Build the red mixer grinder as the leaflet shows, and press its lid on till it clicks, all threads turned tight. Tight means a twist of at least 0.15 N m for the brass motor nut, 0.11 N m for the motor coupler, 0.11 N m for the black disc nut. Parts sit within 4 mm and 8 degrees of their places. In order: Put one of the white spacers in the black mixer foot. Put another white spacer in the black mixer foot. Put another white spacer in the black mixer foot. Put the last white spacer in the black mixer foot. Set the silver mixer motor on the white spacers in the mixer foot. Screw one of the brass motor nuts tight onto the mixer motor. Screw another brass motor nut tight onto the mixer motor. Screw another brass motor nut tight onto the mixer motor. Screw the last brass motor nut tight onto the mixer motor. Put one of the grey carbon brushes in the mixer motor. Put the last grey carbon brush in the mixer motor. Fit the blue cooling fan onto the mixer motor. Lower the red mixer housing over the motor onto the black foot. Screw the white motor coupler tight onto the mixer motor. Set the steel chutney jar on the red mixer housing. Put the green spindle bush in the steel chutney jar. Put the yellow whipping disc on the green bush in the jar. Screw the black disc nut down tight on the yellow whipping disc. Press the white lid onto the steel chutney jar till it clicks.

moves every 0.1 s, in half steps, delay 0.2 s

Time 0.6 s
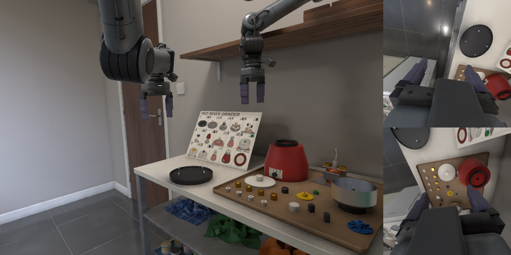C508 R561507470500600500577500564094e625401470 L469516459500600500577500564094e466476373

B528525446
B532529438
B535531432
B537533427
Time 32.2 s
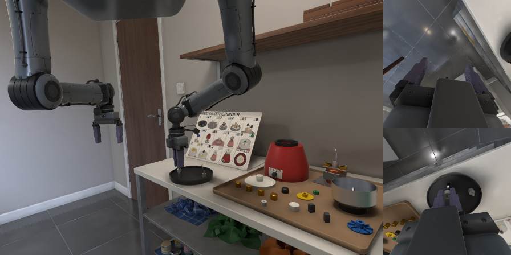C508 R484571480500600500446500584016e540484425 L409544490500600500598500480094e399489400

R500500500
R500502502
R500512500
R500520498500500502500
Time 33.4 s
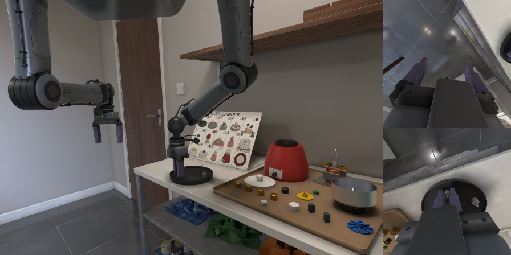C508 R484582479500600500444500583016e538483429 L409544489500600500598500480094e399489400

hold
R500502500500500500510
hold
hold
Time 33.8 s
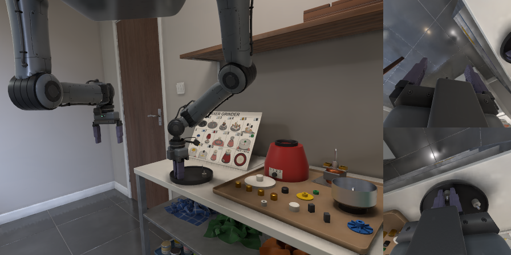C508 R484583479500600500444500583016e537483430 L409544489500600500598500480094e399489400

hold
hold
hold
hold
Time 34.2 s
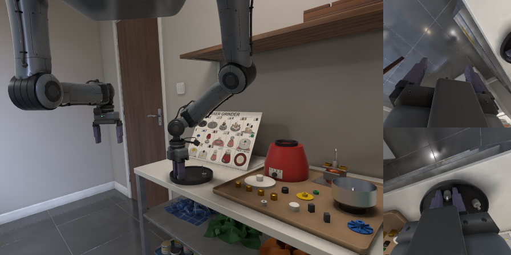C508 R484584480500600500444500583026e537483430 L409544489500600500598500480094e399490400

hold
R500464498
R505432495500504500510
R527440481500528500500
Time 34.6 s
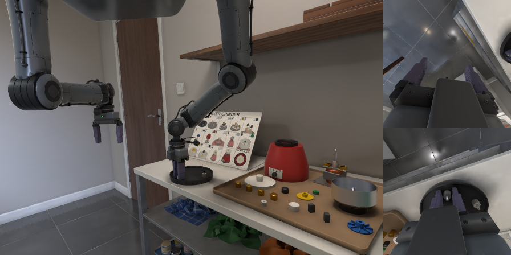C508 R484583479500600500444500583026e537483430 L409544490500600500598500480094e399489400

R548464460500554500500
R562482443498570498500
R568492442498578498500
R570496442500580500500
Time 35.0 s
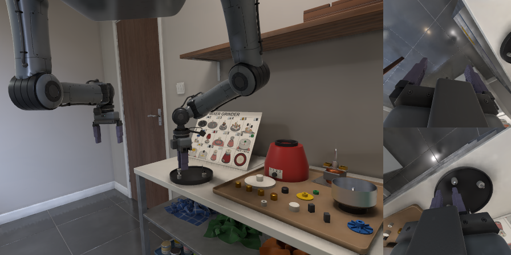C508 R491571474499600500469500595033e544485419 L409544489500600500598500480094e399489400

R570498440500580500500
R570500438500580500500
R568500440500580500500
R570502442500578498500
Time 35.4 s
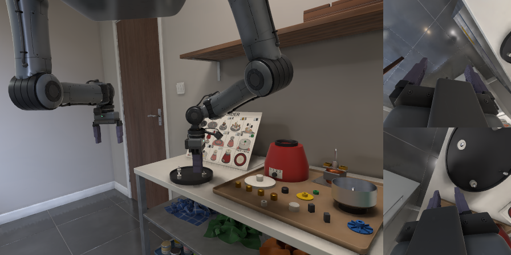C508 R506570461500600500529500596036e550486397 L409544489500600500598500480094e399489400

R570504442500578498500
R568504442500578500500
R568506442500580500500
R568508442500580500500
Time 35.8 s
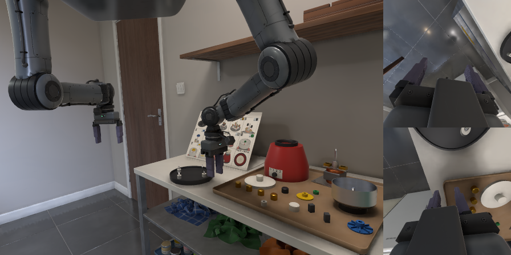C508 R521571448500600500579500562036e553482377 L409544490500600500598500480094e399489400

R568510442500578500500
R568510442500578498500
R568512442500578498500
R568514442500578500500
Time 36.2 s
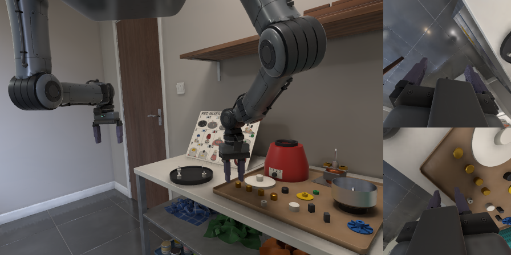C508 R536572435499600500600501505036e548477359 L409544489500600500598500480094e399489400

R566516444500576500500
R554520455500562498500
R539524465500544498500
R520516482500522500500
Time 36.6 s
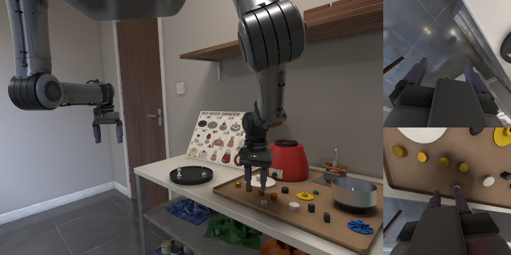C508 R551576422500600500586500449036e535474350 L409544489500600500598500480094e399489400

R506504497500506500500
hold
R500500500
R500504500500500500496
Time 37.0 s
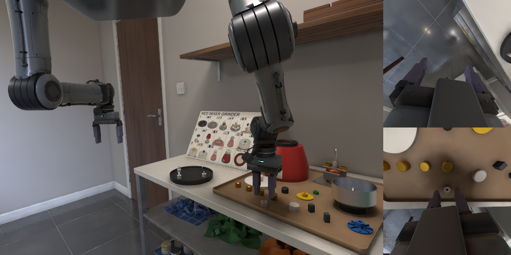C508 R555578419500600500578500437036e531474350 L409544490500600500598500480094e399489400

R500520502
R500534502
R500534500
R500526500
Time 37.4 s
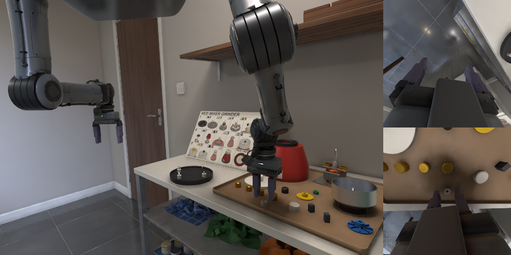C508 R555581419500600500578500437034e531475350 L409544489500600500598500480094e399489400

R500514500
hold
hold
R500500500500500500482
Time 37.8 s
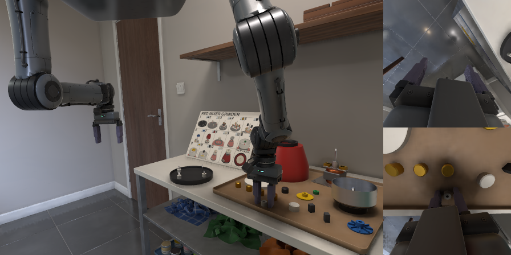C508 R555586419500600500578500437032e533476353 L409544489500600500598500480094e399489400

hold
hold
hold
hold
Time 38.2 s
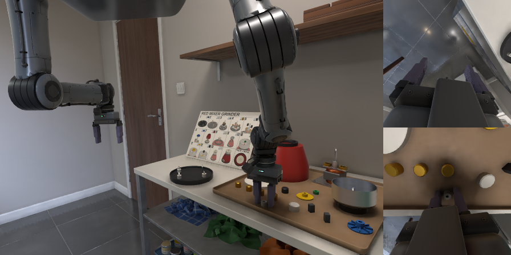C508 R555586419500600500578500437032e533476353 L409544489500600500598500480094e399489400

hold
hold
R500500500500500500496
hold
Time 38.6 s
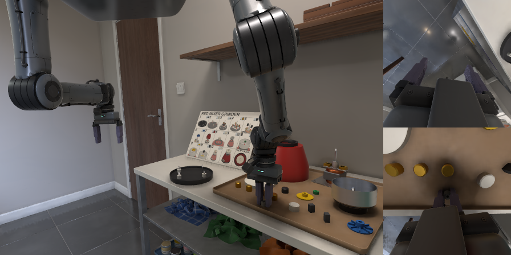C508 R555586419500600500578500437017e533476353 L409544489500600500598500480094e399489400

hold
R500488500
R497478506
R484468528500502500500
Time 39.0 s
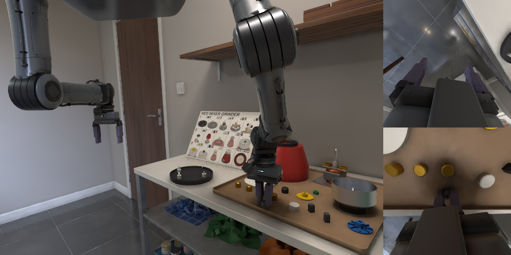C508 R555586419500600500578500437017e533476353 L409544489500600500598500480094e399489400

R469460556500504500500
R458464577500506500500
R453474587500506500500
R452480589500506500500
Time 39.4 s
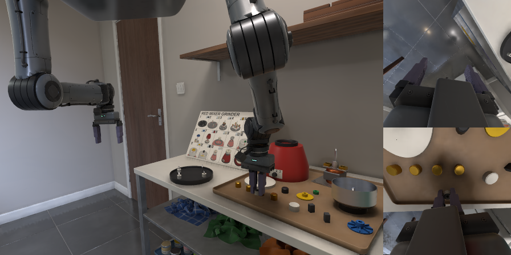C508 R550578428500600500576500436017e530477353 L409544489500600500598500480094e399489400

R452480591500506500500
R450482590500508500500
R450484588500508500500
R452486589500506500500
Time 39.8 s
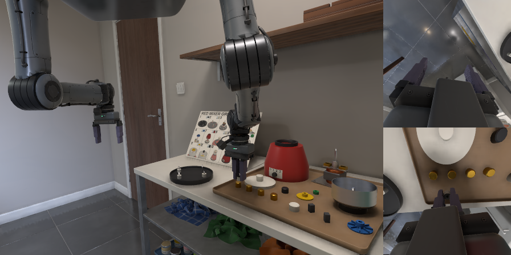C508 R540574447500600500573500432017e528482364 L409544489500600500598500480094e399489400

R452488589500506500500
R450488590500506500500
R450490590500508500500
R450492590500508500500
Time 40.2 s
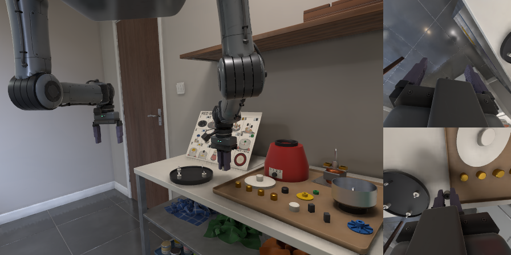C508 R529571467500600500569500428017e528487379 L409544489500600500598500480094e399489400

R450494590500506500500
R450496590500506500500
R452498589502506500500
R461506570502506500500
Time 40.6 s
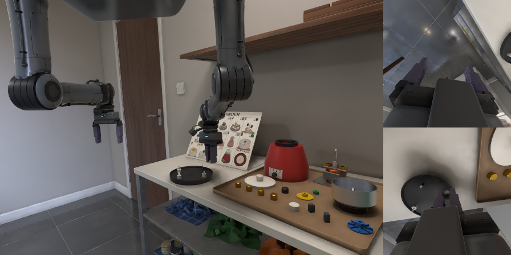C508 R518569487500600500565499424017e527490398 L409544489500600500598500480094e399489400

R474514547
R487512523
R495504507
hold
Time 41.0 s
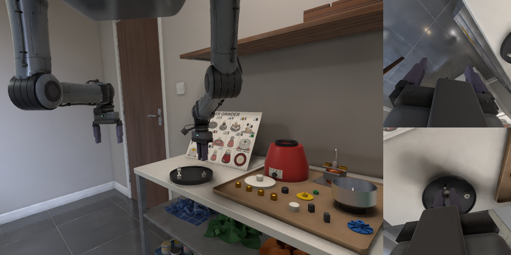C508 R510571501501600500563500422017e524488415 L409544490500600500598500480094e399489400

hold
R500510502
R500522502
R500526502
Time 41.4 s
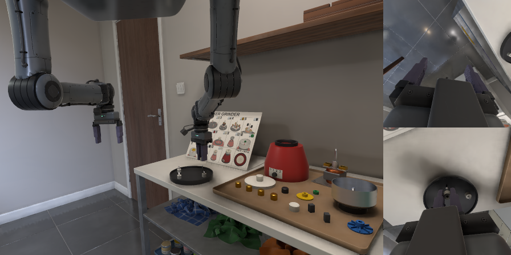C508 R510572501500600500563500422017e523488416 L409544489500600500598500480094e399489400

R500524500
R500526500
R500530500
R500530500
